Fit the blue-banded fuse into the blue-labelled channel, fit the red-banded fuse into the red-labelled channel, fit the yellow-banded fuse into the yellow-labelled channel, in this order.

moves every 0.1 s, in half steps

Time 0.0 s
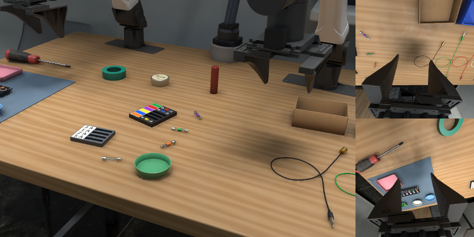C526 R423562486502600502585499448075 L549562409500600501585501448075

L500500500500500500464
L489500505498500502500
L473498513496502504500
L447500527491504505500
L418504540489506507500
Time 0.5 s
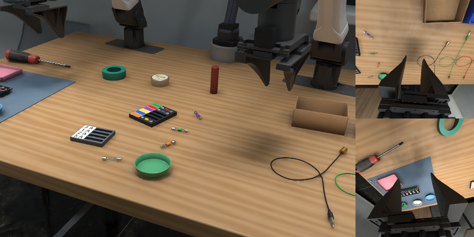C526 R423562486502600502585499448075 L543563411498600499585501447039

L399514547487508507500
L395524548489508505500
L395528548489508505500
L391528546489508505500
L389532546487508505500
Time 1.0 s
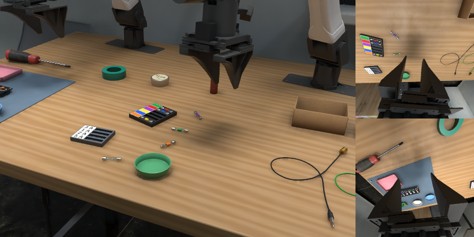C526 R423562486502600502585499448075 L520567421492599491581501441039

L387532546487508507500
L387534548487508509500
L387536550487508509500
L397536545487508509500
L414536536489508507500
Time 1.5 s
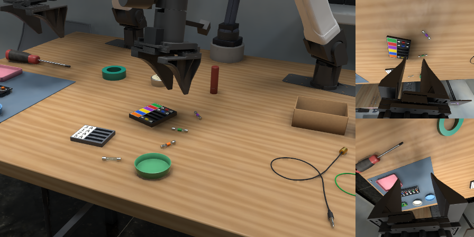C526 R423562486502600502585499448075 L498574431486597483577500437039

L435530526491506505500
L454526518494504503500
L471518509
L482510502
hold
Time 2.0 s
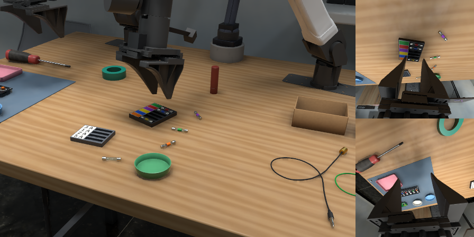C526 R423562486502600502585499448075 L491577435483597481576500435039

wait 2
L498504496500498502500
L503504492500496504500
L505514494501496506500
L508522497503494506500
L506520497503494508500
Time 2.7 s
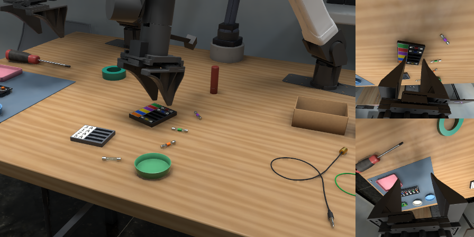C526 R423562486502600502585499448075 L492582434482597482577502436039

L503512494
L498506496499496508500
hold
L498496500501498506500
hold
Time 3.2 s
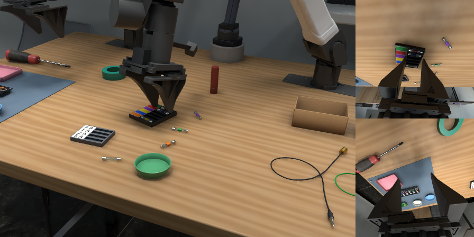C526 R423562486502600502585499448075 L492584433480596482578504437039

hold
L500490500500498504500
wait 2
L498494500
L498496500
L498500500
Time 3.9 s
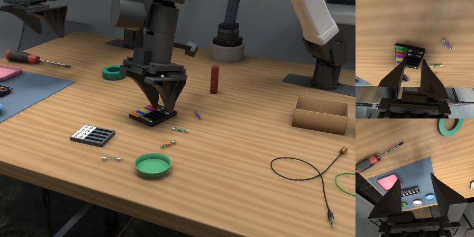C526 R423562486502600502585499448075 L492585434480596482578505437039

L498502500
L498502498
L498500500502500504500
hold
hold
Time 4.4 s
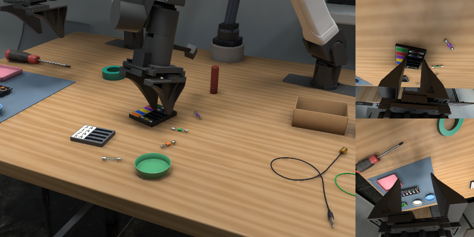C526 R423562486502600502585499448075 L492586433478596482578506437039

hold
hold
hold
hold
L502496500500498502497
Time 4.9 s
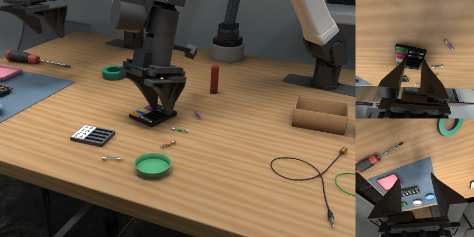C526 R423562486502600502585499448075 L492586433478596482578506437039

hold
L502496500500500502497
hold
L502498498500500502497
hold
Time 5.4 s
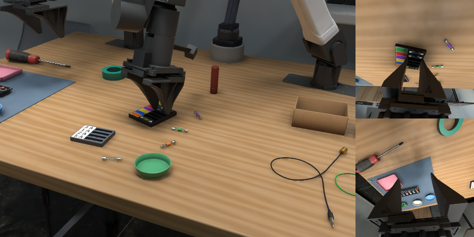C526 R423562486502600502585499448075 L492586433478596482578506437031

L502496500
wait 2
L500482498500498502500
L496470496
L495474493500498500500
L487482489500498500500
L478492476500500500500
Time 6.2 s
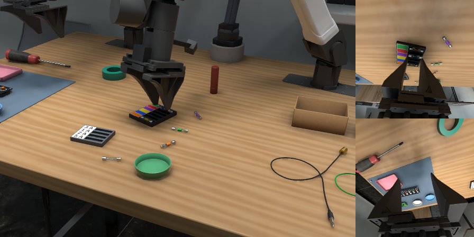C526 R423562486502600502585499448075 L492583433479596482578506438031

L475500468500504498500
L475510466
L479516472
L482518480500502498500
L485514487500502500500
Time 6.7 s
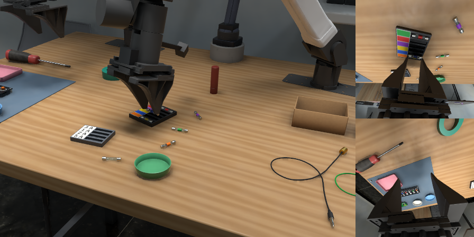C526 R423562486502600502585499448075 L486583427479596481577505436031

hold
L494506495
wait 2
L498506496
hold
L498506498502500500500
L502500498502500502500
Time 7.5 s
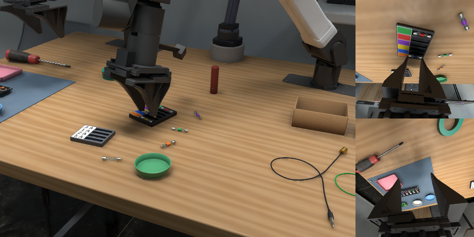C526 R423562486502600502585499448075 L485583427478596481577505436031

L506494501
hold
L506494501
L502494498500500504500
L500496496
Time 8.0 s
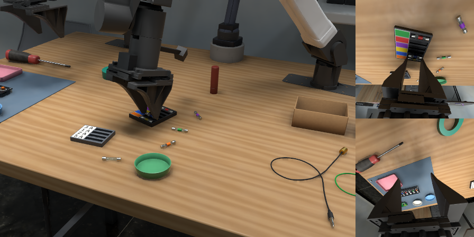C526 R423562486502600502585499448075 L486585427479596482577505436031

L500498498
L500498498
hold
hold
hold
L500494500500500504504
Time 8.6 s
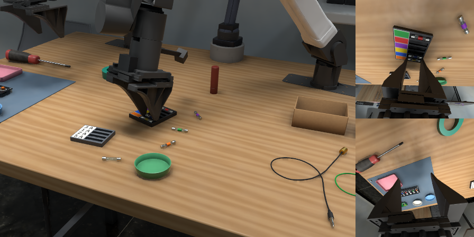C526 R423562486502600502585499448075 L486586426478596482577505436031

hold
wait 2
L500496500
hold
hold
L505486511500502500503
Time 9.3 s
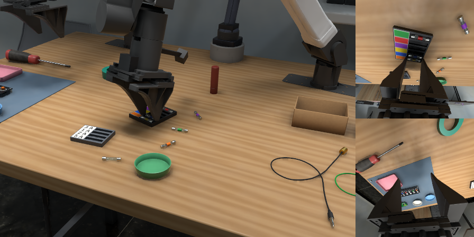C526 R423562486502600502585499448075 L486585427477596481577506436035

L510476521500504500500
L523472530500502500500
L530474541500498500500
L532484545
L528492541
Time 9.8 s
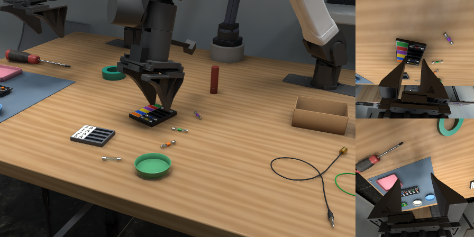C526 R423562486502600502585499448075 L491583434479596482577505436038

L521500528
L514502517
L507500509
hold
hold
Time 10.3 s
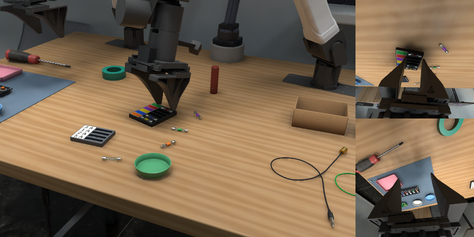C526 R423562486502600502585499448075 L494584437479596483577505436038

hold
L500506502500500498500
L502518502500500496500
L502522502
L502526502
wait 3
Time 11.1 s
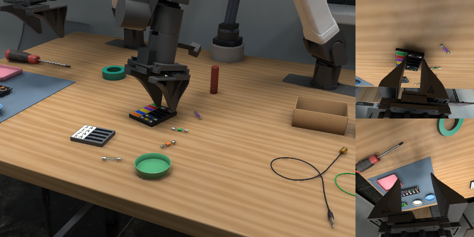C526 R423562486502600502585499448075 L494585436479596482577505436038

L504512502
L504506504
L504512504
L504520504
L504520502
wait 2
L504518502500500496497
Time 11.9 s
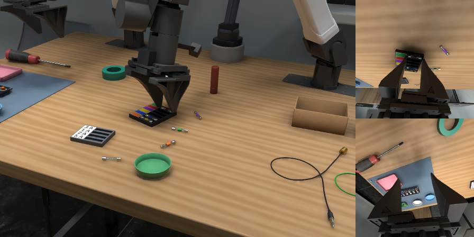C526 R423562486502600502585499448075 L494586437480596483577505436038

hold
L504518502500500496497
hold
L504518502500498496497
hold
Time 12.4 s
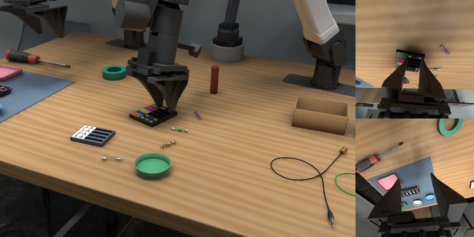C526 R423562486502600502585499448075 L494586437479596483577505436031

hold
L506518503500500496500
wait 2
L502492502500500500500
L498470502498500502500
L498470496500498500500
L497476486500496500497
L488486481500498502500
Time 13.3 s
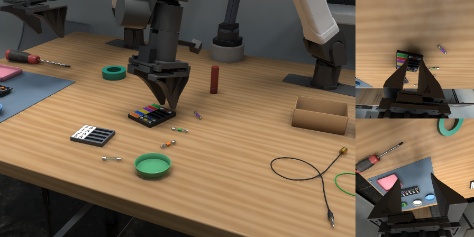C526 R423562486502600502585499448075 L495584437481597483577504437028

L484498478500502502500
hold
L497512490
hold
hold
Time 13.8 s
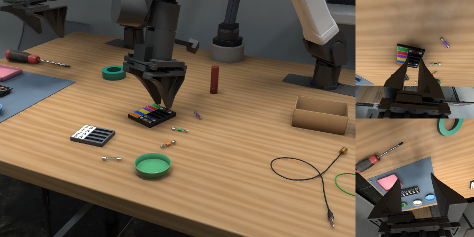C526 R423562486502600502585499448075 L493583434480596483577505436027

hold
R500500500 L500500500500500500512
hold
hold
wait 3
L502502500504502496500
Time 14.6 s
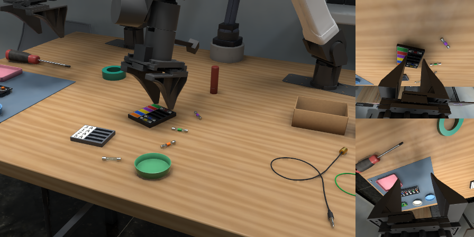C526 R423562486502600502585499448075 L493583434480596483577505436039

L502502500507502493500
L504504504511504489500
L501508506515504487500
L503512506515504487500
L504512504513504489500
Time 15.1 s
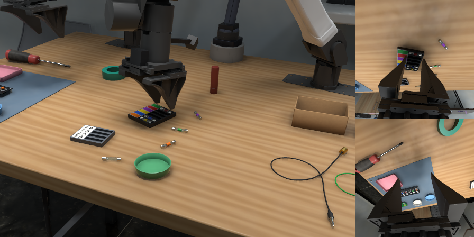C526 R423562486502600502585499448075 L494584435487599491576504435039

L502512502511504491500
hold
L498508498
hold
L500504498
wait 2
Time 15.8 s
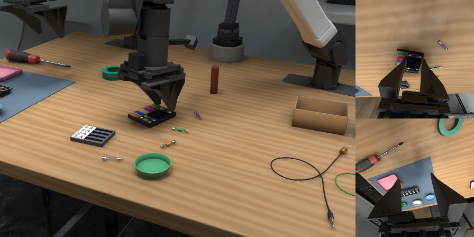C526 R423562486502600502585499448075 L494584436489599494575504434039

L500514498504500498500
L502522498
L502526498
L502524500
hold
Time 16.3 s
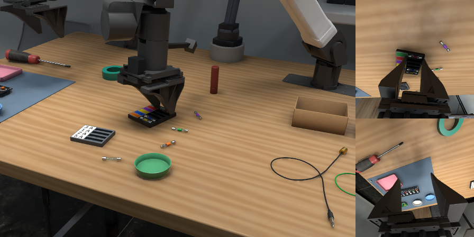C526 R423562486502600502585499448075 L493586435489599494575505434039

hold
hold
L506520503504500496497
hold
L506518503502500496497
hold
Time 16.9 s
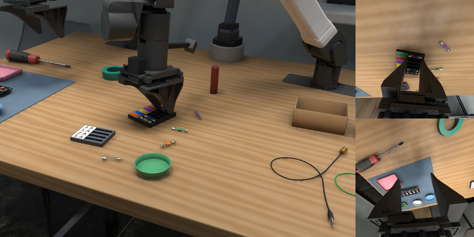C526 R423562486502600502585499448075 L493586435488599495575505434033

L508520503502500496497
hold
L508520503502500496497
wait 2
L504504500
L502490498
L498482496
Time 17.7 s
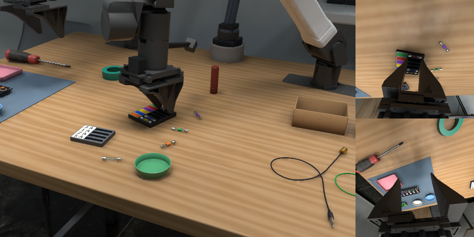C526 R423562486502600502585499448075 L494586436490599495575505434031

L493480491500500500500
L487490487500500502500
L487502485
L491516485
L497522492
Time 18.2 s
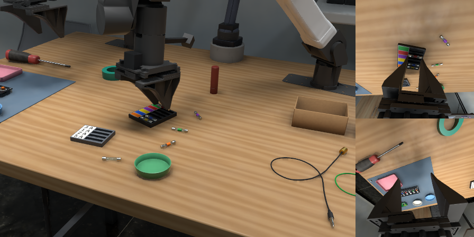C526 R423562486502600502585499448075 L492584434489599495575505434031

L498518496
L498512496
L502512498502500498500
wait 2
L502502498500500500500
L502494498500500502500
L502496498
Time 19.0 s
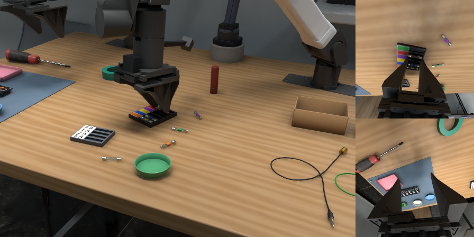C526 R423562486502600502585499448075 L492585433488599494575505435031

L502500500500500502500
L500502498500500504500
L500504498
hold
hold
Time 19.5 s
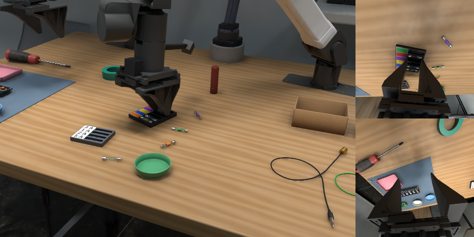C526 R423562486502600502585499448075 L492586433488599494575505435031

hold
L498496498500500502505
hold
L498496498
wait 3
L493482491495500506503
L484472482491500509500
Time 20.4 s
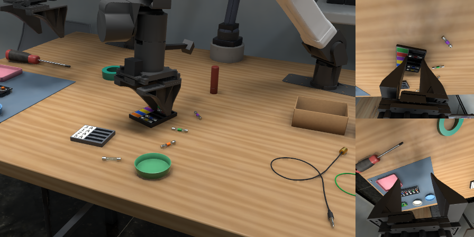C526 R423562486502600502585499448075 L492586433488599494575505435039

L473476467487500511500
L462486454485500513500
L458494452485500513500
L464508456487498509500
L481522470492498503500
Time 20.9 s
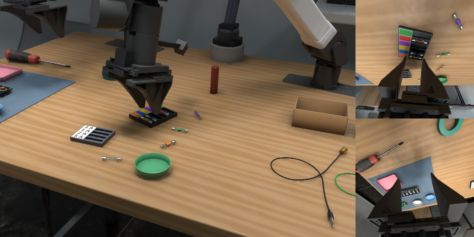C526 R423562486502600502585499448075 L486583426480597485575506435039

L494530481494500499500
hold
hold
hold
hold
L509522495
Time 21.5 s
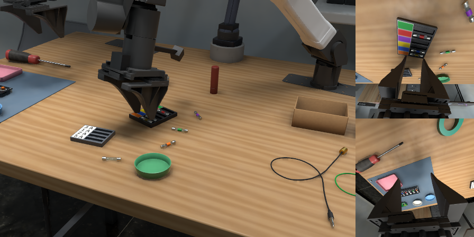C526 R423562486502600502585499448075 L484584424478596483575505434039

L509522493
L509524493
L507524495
L507526495
L507524495
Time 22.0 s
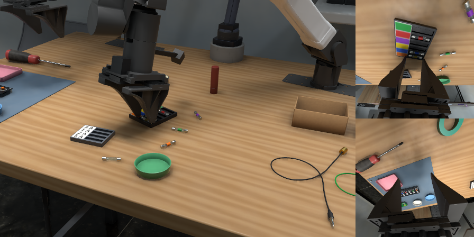C526 R423562486502600502585499448075 L484586424479596483575505434039

L507522495
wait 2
L507522495500500496497
L507522495500500496496
hold
L507522495500500496497
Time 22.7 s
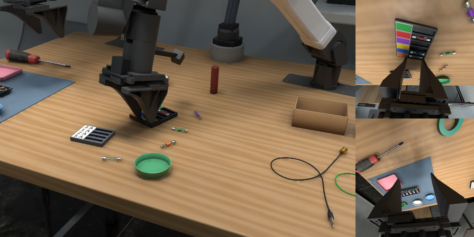C526 R423562486502600502585499448075 L484586424479596483575505434035

hold
L509522495500500496497
hold
L508524497
hold
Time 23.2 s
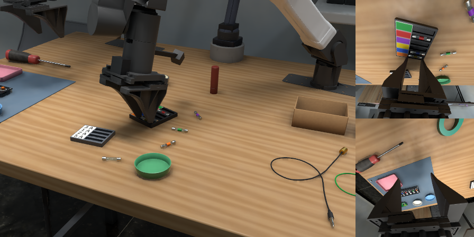C526 R423562486502600502585499448075 L484586424478596483575505434031

hold
L506508497
L504492498500500496500
L506478503500502498500
L503472508
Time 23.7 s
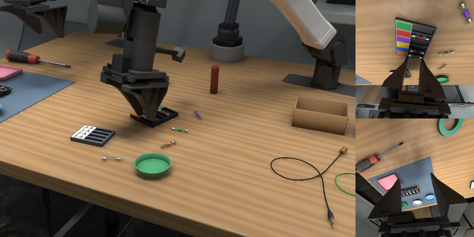C526 R423562486502600502585499448075 L485584424480597484575505434031

L507474513498504504500
L509474515495504506500
L514478519
L512486519495504506500
L509496513
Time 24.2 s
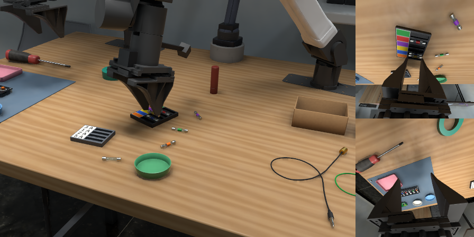C526 R423562486502600502585499448075 L487583427479596483574505433031

L505500507
hold
hold
L500492502
hold
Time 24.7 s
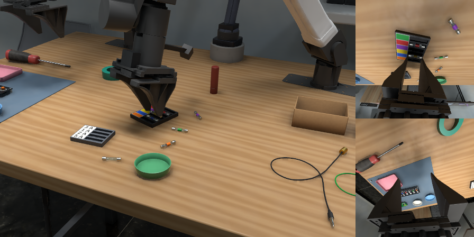C526 R423562486502600502585499448075 L488584428478596483574505433031

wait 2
L498492504498498502500
L500492504498496504500
L500496504
L500500504
L498502502
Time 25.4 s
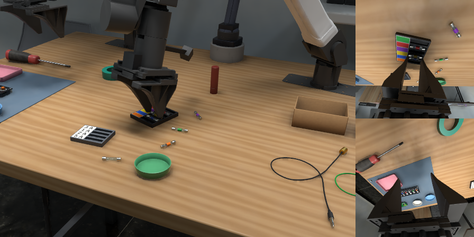C526 R423562486502600502585499448075 L488585429478596483575505434031

L498500500
L498498500
hold
hold
L500496502498500502505
